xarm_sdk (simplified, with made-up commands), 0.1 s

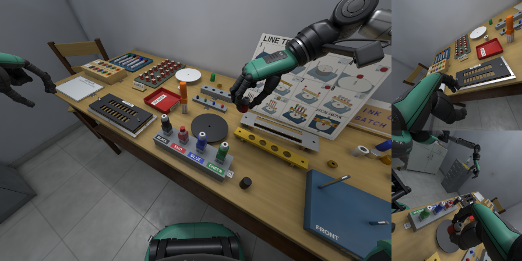R 445 -149 196, -2 14 -99, 5 99 14, 20, tips 15 30 124, 24 65 125, 7 65 125, -10 43 56, -22 42 51. L 485 425 205, 0 0 -100, -98 19 0, 47, tips 15 -16 124, 24 -77 125, 7 -78 126, -10 -40 66, -21 -39 60. Base. Camera 166 -3 429, 63 -2 -78, -3 -100 1
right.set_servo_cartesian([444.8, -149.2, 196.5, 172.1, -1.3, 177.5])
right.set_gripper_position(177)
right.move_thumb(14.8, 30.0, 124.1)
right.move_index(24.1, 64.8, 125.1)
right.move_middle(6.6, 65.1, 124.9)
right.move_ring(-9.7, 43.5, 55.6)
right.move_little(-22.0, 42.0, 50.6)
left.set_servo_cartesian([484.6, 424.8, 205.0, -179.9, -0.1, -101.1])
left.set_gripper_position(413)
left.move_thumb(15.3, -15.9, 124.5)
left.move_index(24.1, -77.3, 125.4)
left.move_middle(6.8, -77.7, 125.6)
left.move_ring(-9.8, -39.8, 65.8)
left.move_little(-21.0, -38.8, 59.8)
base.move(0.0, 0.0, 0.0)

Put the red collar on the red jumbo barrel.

right.set_servo_cartesian([441.2, -95.7, 187.2, 170.6, -1.2, 186.5])
right.set_gripper_position(49)
right.move_thumb(16.6, 44.2, 120.6)
right.move_index(22.9, 58.0, 123.2)
right.move_middle(6.2, 58.6, 122.4)
right.move_ring(-9.8, 43.7, 55.5)
right.move_little(-21.7, 42.0, 50.6)
left.set_servo_cartesian([485.1, 424.9, 205.5, -179.8, -0.2, -101.1])
left.set_gripper_position(414)
left.move_thumb(15.5, -16.4, 123.9)
left.move_index(24.1, -77.5, 125.5)
left.move_middle(6.8, -77.9, 125.6)
left.move_ring(-9.9, -39.9, 65.7)
left.move_little(-20.8, -38.7, 59.8)
